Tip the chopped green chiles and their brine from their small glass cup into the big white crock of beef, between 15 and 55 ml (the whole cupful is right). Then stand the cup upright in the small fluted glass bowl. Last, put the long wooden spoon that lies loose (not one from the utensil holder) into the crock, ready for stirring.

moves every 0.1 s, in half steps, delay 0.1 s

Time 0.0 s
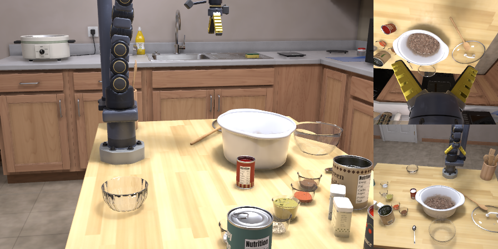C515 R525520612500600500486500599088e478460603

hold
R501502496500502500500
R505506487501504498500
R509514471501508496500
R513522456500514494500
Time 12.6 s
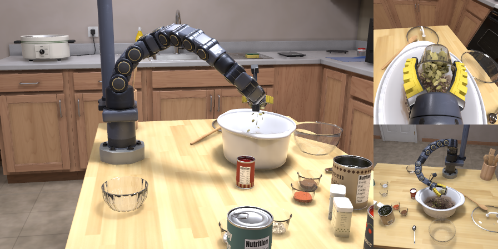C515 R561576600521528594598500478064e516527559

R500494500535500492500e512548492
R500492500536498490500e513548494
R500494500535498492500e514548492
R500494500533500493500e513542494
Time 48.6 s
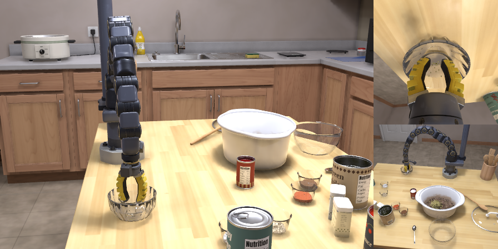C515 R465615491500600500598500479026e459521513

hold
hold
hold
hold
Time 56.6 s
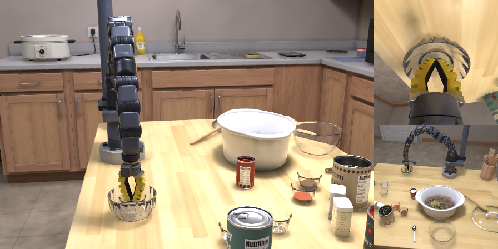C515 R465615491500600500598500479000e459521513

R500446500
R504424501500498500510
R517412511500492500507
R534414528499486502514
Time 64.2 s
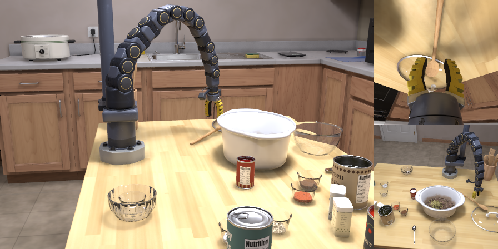C515 R527604665506600507419500559036e507510647

hold
hold
hold
hold
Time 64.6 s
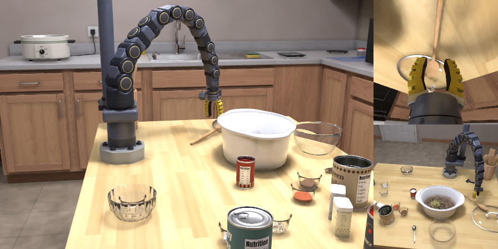C515 R527604665506600507419500559036e507510647

hold
hold
hold
hold
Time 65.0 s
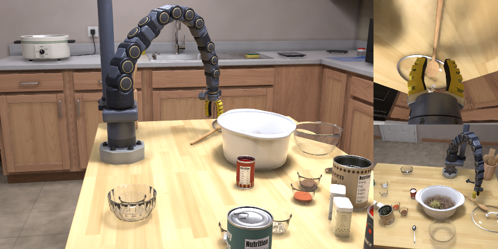C515 R527604665506600507419500559036e507510647

hold
hold
hold
hold
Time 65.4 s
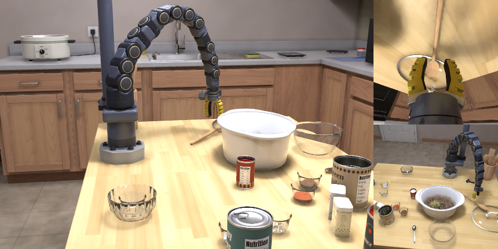C515 R527604665506600507419500559036e507510647

hold
hold
hold
hold
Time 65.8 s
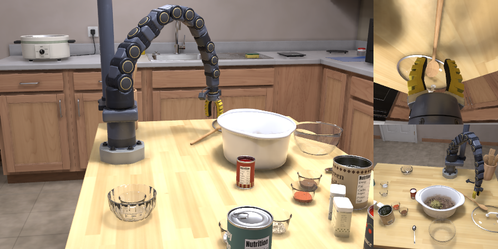C515 R527604665506600507419500559036e507510647

hold
R501512498
R501526496
R500540496
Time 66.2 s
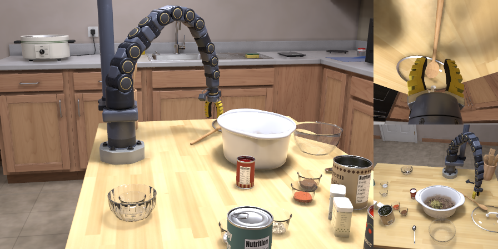C515 R527606665506600507419500559036e508511647

R500552496500502500500
R500554496
R501548498
R501538498
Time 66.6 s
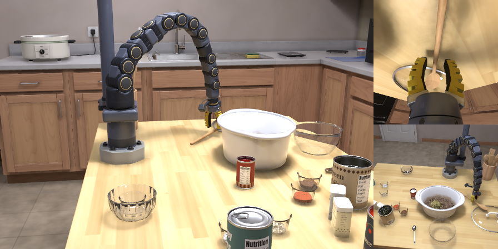C515 R527617664505600507420500560036e511519649

R500528500
R502514501
hold
R500500500
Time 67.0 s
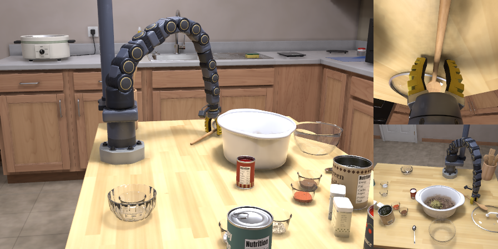C515 R527622664505600507420500560036e513525650

hold
hold
R500500500500500500464
hold
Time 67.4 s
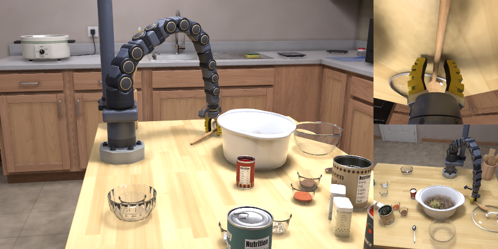C515 R527622664506600507420500560036e512525650

hold
hold
hold
hold
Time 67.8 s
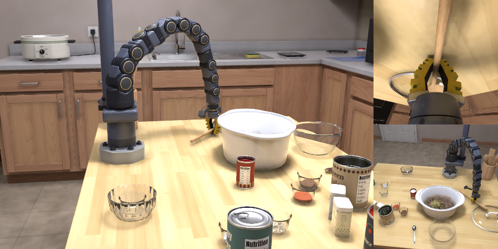C515 R527622664506600507420500560000e513525650

hold
hold
hold
hold
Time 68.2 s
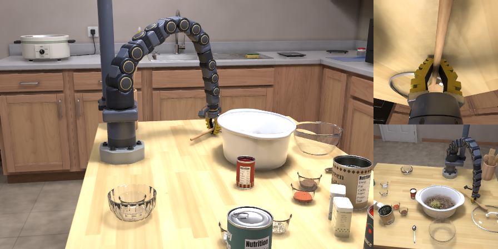C515 R527622664506600507420500560000e513525650

hold
hold
hold
hold
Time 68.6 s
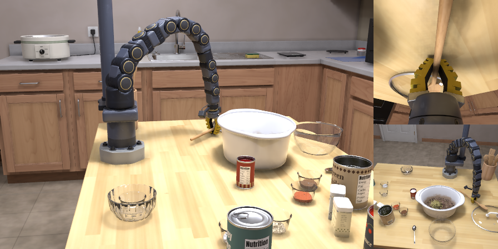C515 R527622664506600507420500560000e513525650

hold
hold
hold
hold
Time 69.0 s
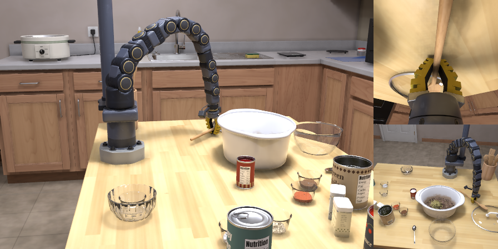C515 R527622664506600507420500560000e513525650

hold
R502488501
R502476501
R500456500499500502500
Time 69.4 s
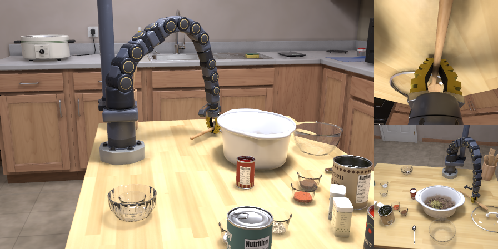C515 R528620664506600507420500560000e512524649

R498436499
R498418499497500503500
R499406497
R502404490494500504500
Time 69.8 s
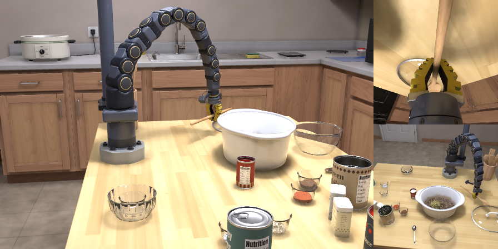C515 R527602664504600506420500560000e507508646

R505404481494502504500
R508418456493504506500
R516436431493508506500
R520462414493508506500
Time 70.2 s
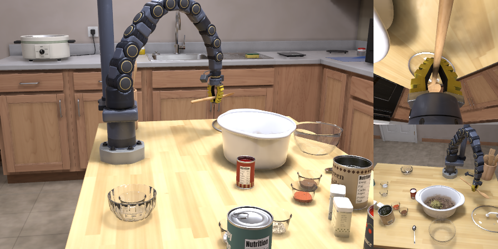C515 R529586657501600502421500562000e504497640

R521482405492508505500
R523492402491510507500
R523494402493510508500
R523494402493510506500
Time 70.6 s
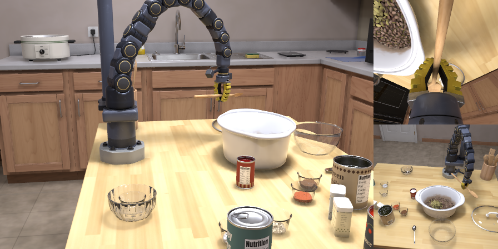C515 R534581636496600496426500567000e507493626

R523494402492510505500
R523494402491508507500
R521494401493508508500
R521494401493510506500
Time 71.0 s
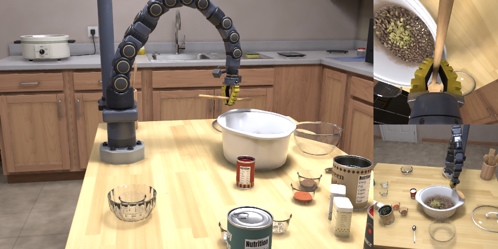C515 R539580614491599491431500572000e512492611

R520496403493510508500
R522502403492510510500
R524508409489508513500
R517524434484506520500
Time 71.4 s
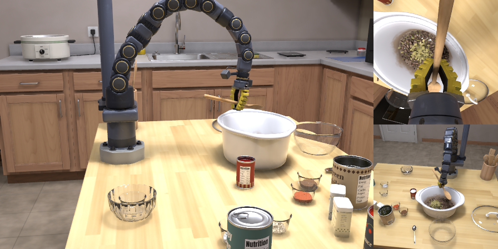C515 R544580593483598487436499577000e517495598

R513540460481504523500
R508544484481502521500
R505538498485500516500
R503526503489500511500
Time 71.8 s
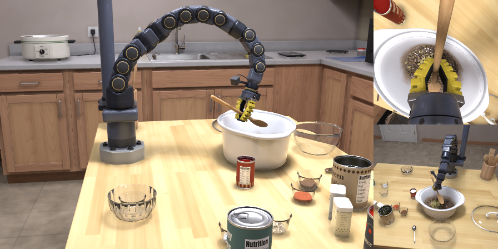C515 R546589585466590474438500579000e529508599

R501514503495500507500
R500508500499500504500
hold
hold
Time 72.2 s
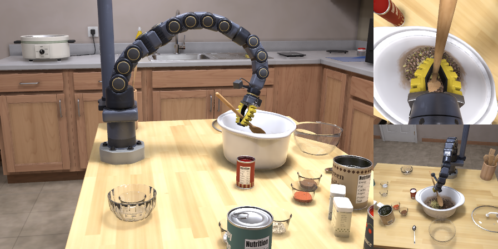C515 R547591585464589472438500579000e531511601

hold
hold
hold
hold
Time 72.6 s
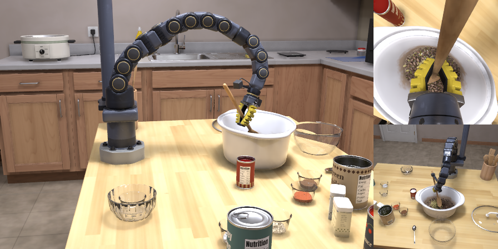C515 R547591585464589472438500579000e531511601

hold
hold
hold
hold
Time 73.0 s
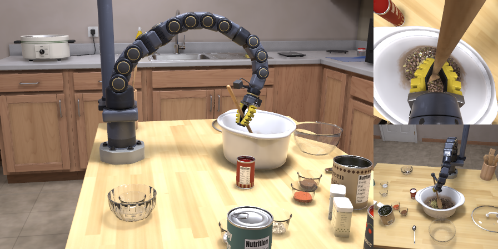C515 R547591585464589472438500579000e531511601

hold
hold
hold
hold
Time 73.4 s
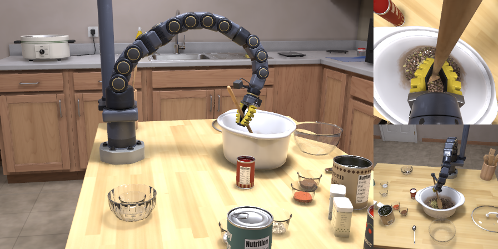C515 R547591585464589472438500579000e531511601

hold
hold
hold
hold
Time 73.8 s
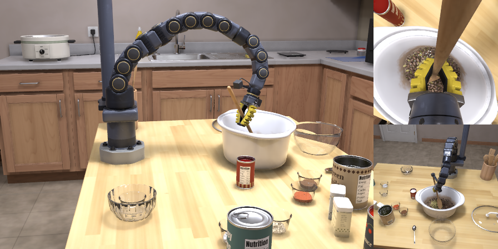C515 R547591585464589472438500579000e531511601

hold
hold
hold
hold
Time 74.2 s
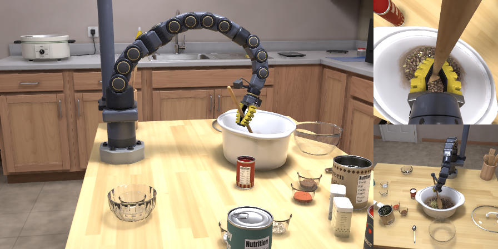C515 R547591585464589472438500579000e531511601

hold
hold
hold
hold
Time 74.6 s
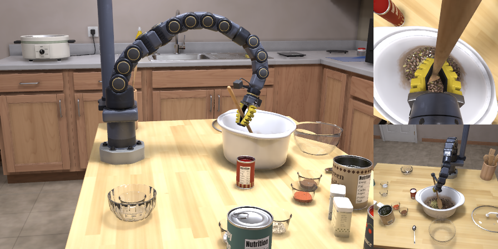C515 R547591585464589472438500579000e531511601

hold
hold
hold
hold
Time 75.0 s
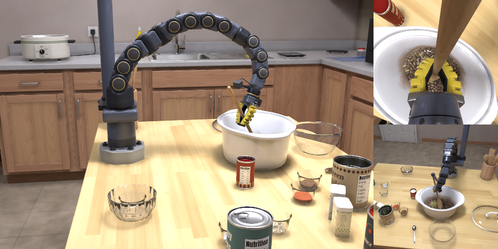C515 R547591585464589472438500579000e531511601

hold
hold
hold
hold
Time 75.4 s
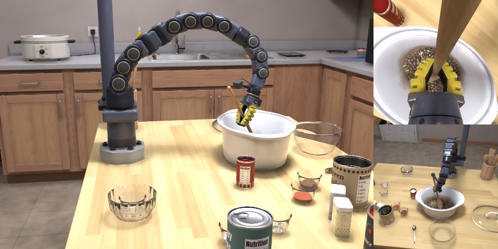C515 R547591585464589472438500579000e531511601

hold
hold
hold
hold
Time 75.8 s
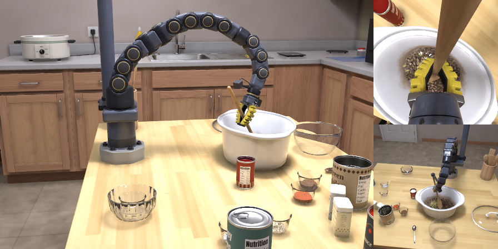C515 R547591585464589472438500579000e531511601

hold
hold
hold
hold
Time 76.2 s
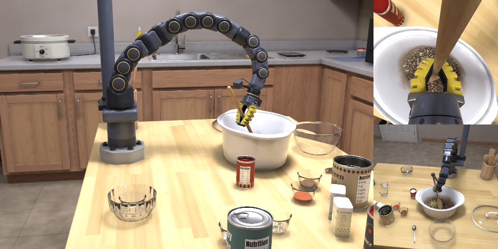C515 R547591585464589472438500579000e531511601

hold
hold
hold
hold
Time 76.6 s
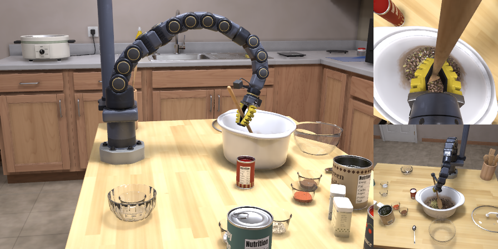C515 R547591585464589472438500579000e531511601

hold
hold
hold
hold
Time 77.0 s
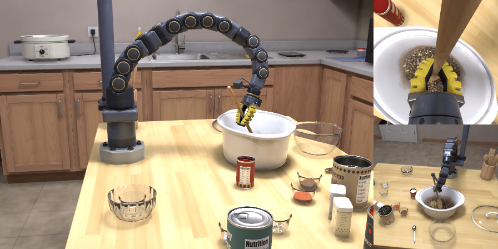C515 R547591585464589472438500579000e531511601

hold
hold
hold
hold
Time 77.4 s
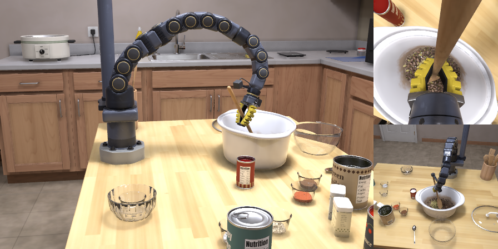C515 R547591585464589472438500579000e531511601

hold
hold
R500500500501500498500
R499500502505500493500
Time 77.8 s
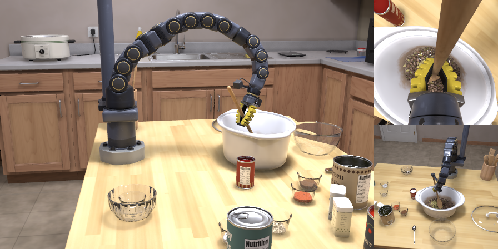C515 R547591585464589472438500579000e531511601

R500502500509500486500
R500504500513500482500
R503504499517500477500
R502504501520500476500
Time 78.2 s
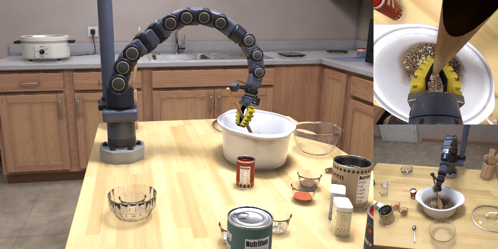C515 R547592585476595481438500579000e526507595

R502504501521500474500
R500506500521500474500
R500522500517500479500
R500536500512500485500
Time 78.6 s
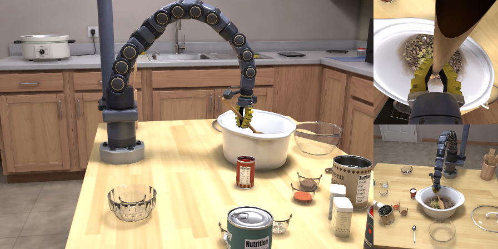C515 R547593585493600494438500579000e521504588

R500524500
R500508500
hold
R500500500
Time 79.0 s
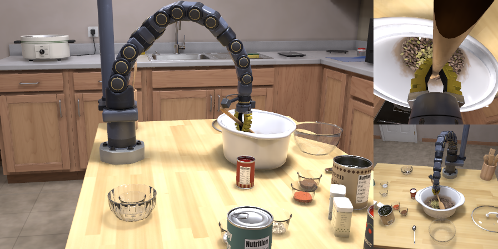C515 R547598585498600498439500579000e520507585

hold
hold
hold
hold
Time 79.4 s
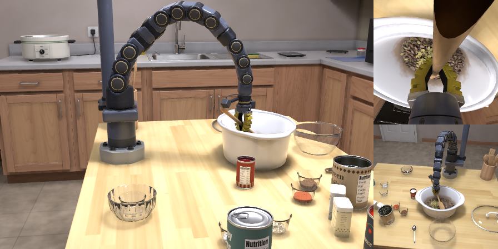C515 R547598586497600498439500579000e521507585

hold
hold
hold
hold
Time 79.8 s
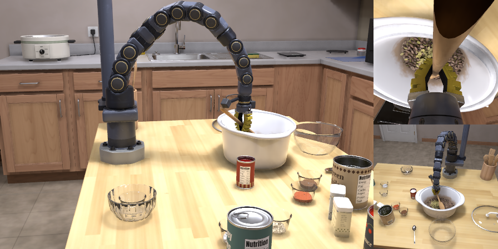C515 R547598586497600498439500579000e521507585

hold
hold
hold
hold
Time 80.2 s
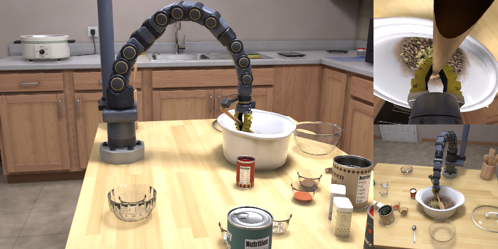C515 R547598586497600498439500579000e521507585

hold
hold
hold
hold
